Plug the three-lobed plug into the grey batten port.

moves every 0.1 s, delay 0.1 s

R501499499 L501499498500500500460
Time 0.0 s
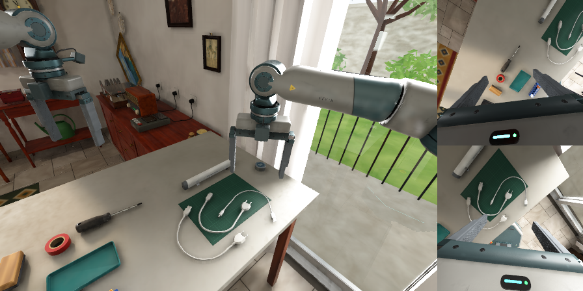C532 R527593362500600500598500481128e599534317 L402569368501600500598499480128e365500290

L501504497501501499460
L500513495503501498460
L498527491507503496460
L497542486510504494460
L497553483513505492488
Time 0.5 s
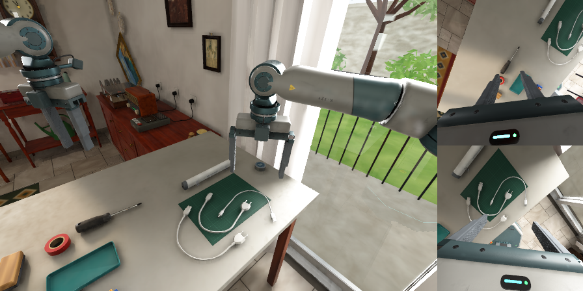C532 R527593362500600500598500481128e598534317 L401575366503600504598498478048e362503288

L497560481514506490500
L500557483514506491500
L501547485512505492500
L502538488509504494500
L503532489508504495500
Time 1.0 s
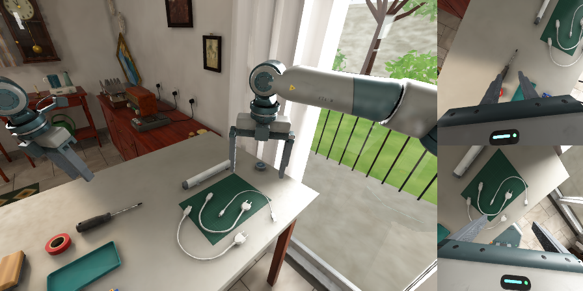C532 R527592362500600500598500481128e599534317 L400597360516596522595491470046e344531276

Re498501501 L504531491508504495500e489605491
L506532492509504494500
L507533493509504494500
L511534494509504494500
R501499498 L518535496509504495500
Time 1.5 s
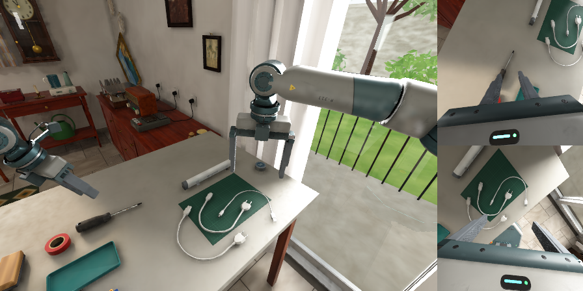C532 R527592362500600500598500481128e599534317 L402610358526591532592487463046e340575271

L526534500507503497500
L533530505503502500500
L536524508500500502500e503489523
L535516509499500503500e507492532
L533510510498499503500e516514537
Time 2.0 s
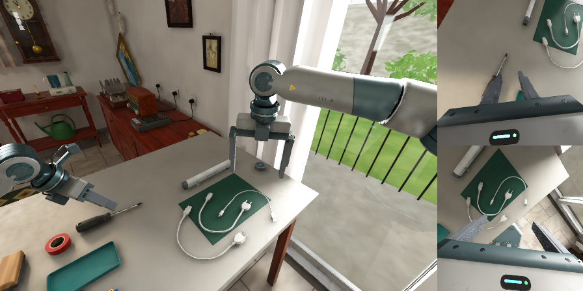C531 R527593362500600500598500481128e599534317 L413624359528589536591488460046e342589271

L532505511e525532539
L535504513498500502500e533538545
L543504517498500503500
L552505521497500504500
L561504524497500505500
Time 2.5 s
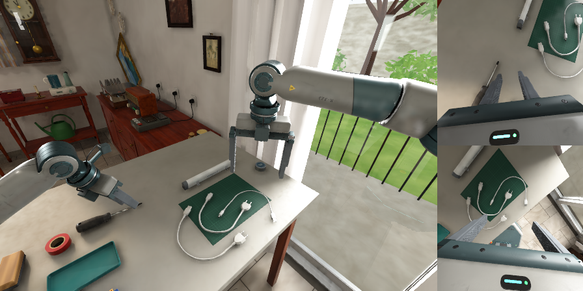C531 R527593362500600500598500481128e599534317 L428627365525591534591490461046e352599287

L565504525497500505500e557513568
L566504526497500505500e555500565
L566504526497499505500e552489561
L566504526497499505500e553485557
L565504526498499505500e557485553
